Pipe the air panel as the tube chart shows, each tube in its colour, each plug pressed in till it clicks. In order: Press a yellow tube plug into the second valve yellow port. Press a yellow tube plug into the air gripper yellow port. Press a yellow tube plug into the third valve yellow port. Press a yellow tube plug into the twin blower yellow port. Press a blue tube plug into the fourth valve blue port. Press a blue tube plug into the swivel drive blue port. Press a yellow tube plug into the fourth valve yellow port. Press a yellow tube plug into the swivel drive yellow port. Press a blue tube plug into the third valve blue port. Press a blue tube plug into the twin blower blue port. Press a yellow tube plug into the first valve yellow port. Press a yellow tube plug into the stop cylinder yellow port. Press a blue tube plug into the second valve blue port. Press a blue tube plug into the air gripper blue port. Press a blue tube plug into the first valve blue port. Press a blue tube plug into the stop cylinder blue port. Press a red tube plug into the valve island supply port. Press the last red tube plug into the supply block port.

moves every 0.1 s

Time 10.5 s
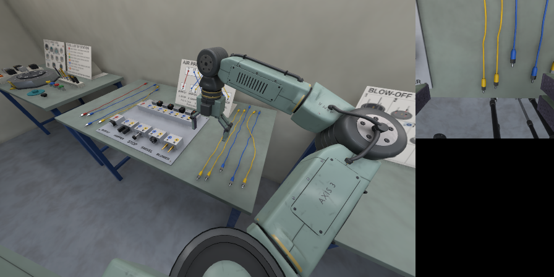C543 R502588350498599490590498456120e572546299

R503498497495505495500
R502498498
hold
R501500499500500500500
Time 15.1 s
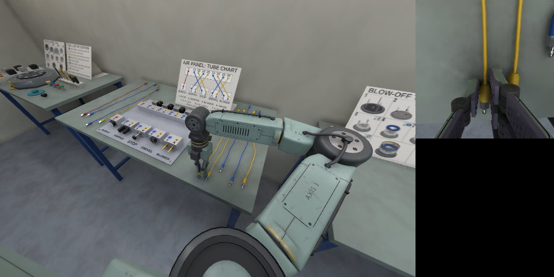C543 R493626334501599487589493456012e574561303

R496482505502500499500e495488502
R491477511504500499500e491483505
R483472521507499498500e481479513
R476471531511499496500e473476519
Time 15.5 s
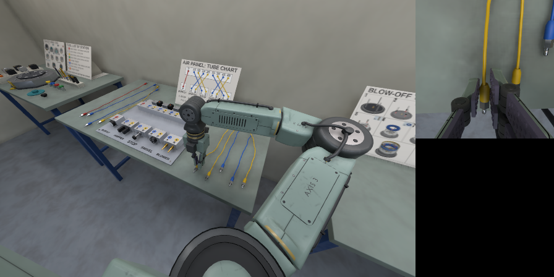C543 R489617339503600493590494456012e569554306

R468471541515499495500e463474524
R462470548518499494500e457477527
R461472548519499494500e456492529
R462473547518499494500e456492525
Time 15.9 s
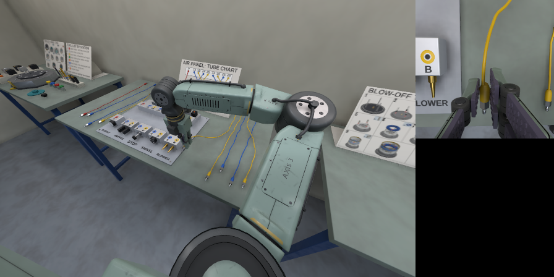C543 R474604358512598516590496456012e552546318

R461474546519499494500
R459472546520499494500e452494520
R460473544519499494500e452498517
R460474544519499493500e450492512
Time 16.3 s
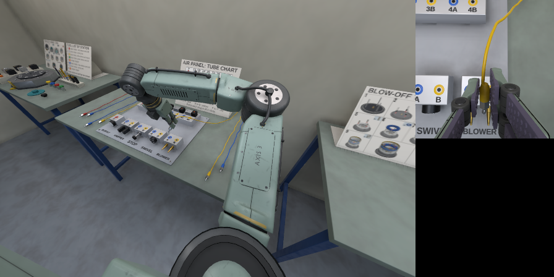C543 R457592378520589541590500457012e531543326

R463475545520499492500
R466477549522499492500e454502509
R474484553522499492500e460510509
R480491557523499491500e463510506
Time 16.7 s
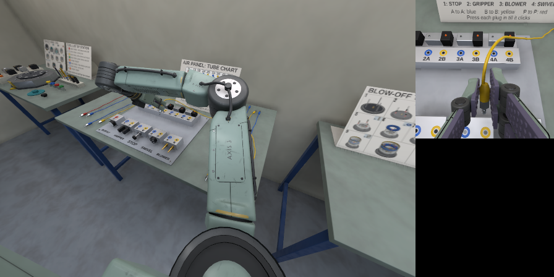C543 R443583399529571564590501457012e510543330

R483496560525499489500e461511504
R485501562526500488500e458518504
R486506560526501487500e455526504
R487512552524501487500e455532502
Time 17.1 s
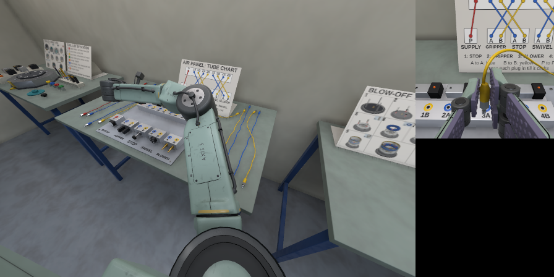C543 R436583424540539583590501456012e491550332

R489522540520501489500
R493531527515500492500
R497537514509499495500
R500538505
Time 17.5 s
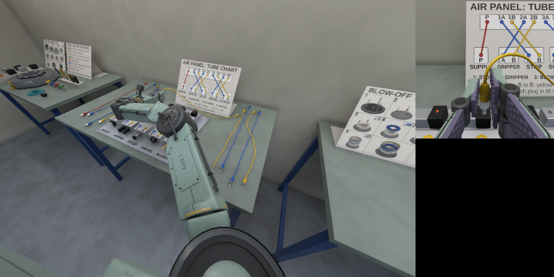C543 R432594437544514588589500455012e477565332

R501534502
R501525502
R502516501
R501509500
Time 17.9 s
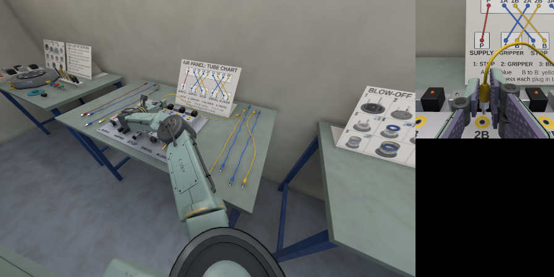C543 R433605437544513589590500456012e476572332

R501504500
hold
hold
hold
R499501500
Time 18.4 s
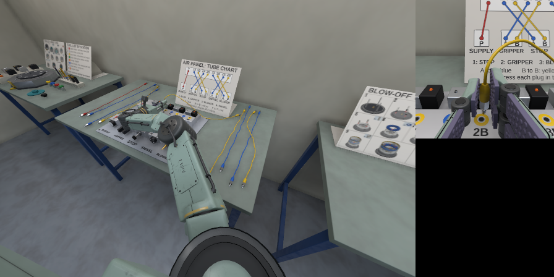C543 R433606438544514589590500456012e476573332

R498503500
R497505500
R498505500
R499505500
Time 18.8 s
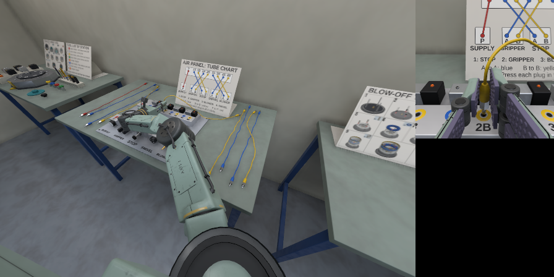C543 R432608438544514589590500455012e475574332

R499505500
R499506500
R500506500
R500508500
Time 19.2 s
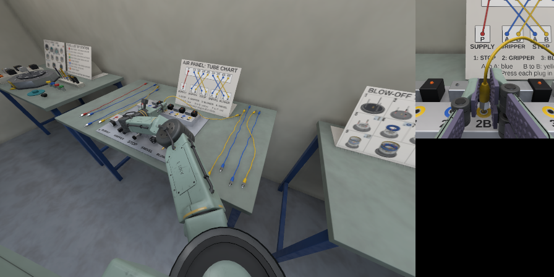C543 R432609438544513589590500455012e474576332

R500509500
R500509500
R500511500
R500513501
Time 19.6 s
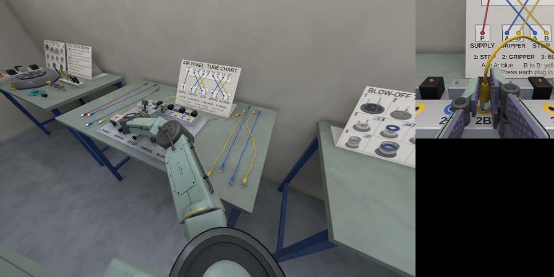C543 R432611438544512589590500455012e474577332

R500514501
R500514501
R500515501
R500518501
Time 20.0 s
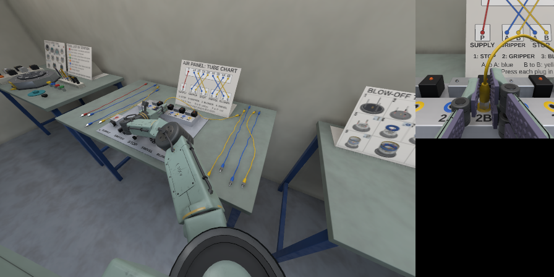C543 R432612438544511589589500455012e473579332

R500503501499500500500
R500502501498500501500
hold
hold
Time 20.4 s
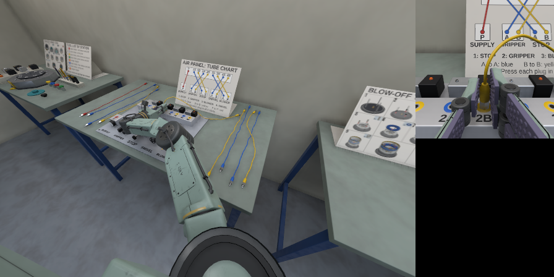C543 R432611438544511589589500455012e474578332

R500503501499500500500
hold
R500502501
R501500501498500501500
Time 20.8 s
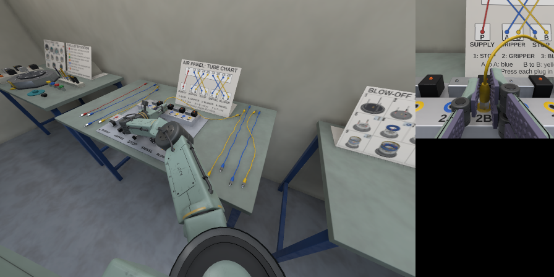C543 R432611438545512589589500455012e473578331

R501498501
R501497500
R500497500
hold
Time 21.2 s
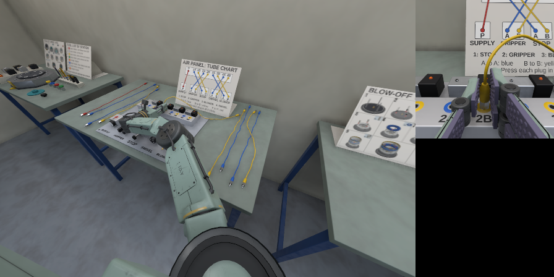C543 R432611437545514588589499455012e474577331

hold
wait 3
R500500500
R500502500501500500514
R500503500501500500509
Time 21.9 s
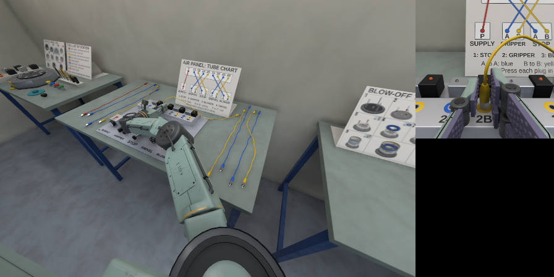C543 R432611438545513589589500455016e474578331

hold
hold
R500501499
R499500497
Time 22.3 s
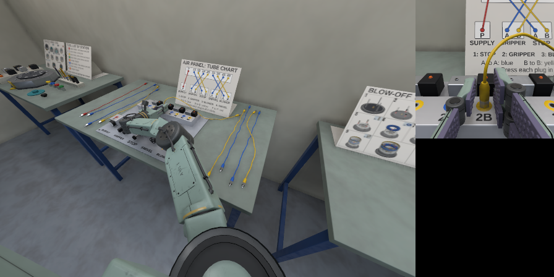C543 R432612437545513589589500455022e474578331

R498497495499500500500
R495493490497500502500
R493489486493500504500
R491484482487500507500
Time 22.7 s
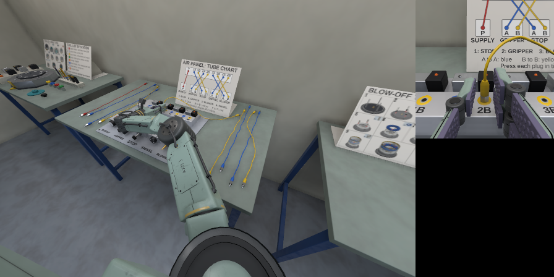C543 R429608432544521587589500455022e476574332

R491478480483502512505
R490469479483505520500
R492462480486510529500e505472498
R500461484494517536500e508475498
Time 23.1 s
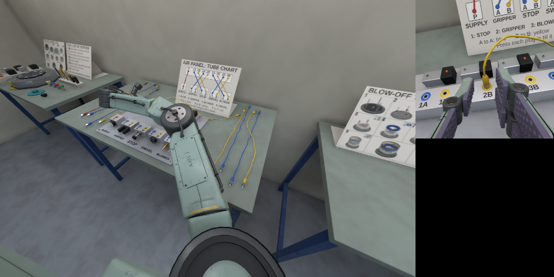C543 R426594424538553576581520445027e480563332

R510464489502523538500
R526473494506529539500
R539482497508533540500
R550490499508535539500
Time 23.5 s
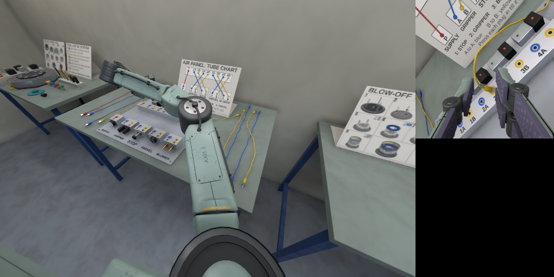C543 R438583421533568566528560425027e491558334

R556495500507536538500e551504506
R559497500506538537500e551507503
R560498500506540536500e547511501
R558499500505541533500e540513499
